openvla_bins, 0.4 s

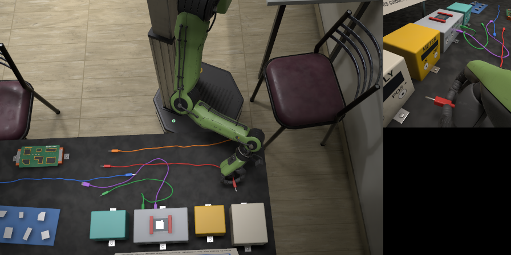R 164 216 1439, 22 72 66, -97 21 9, 1, tips 18 35 106, 19 56 108, 6 46 62, -10 44 56. Base. Camera 1471, -2 -37 -93

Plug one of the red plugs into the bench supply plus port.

136 151 133 140 135 146 0 129 131 126 129 125 126 128 128 128 128 128 128 128 128 128
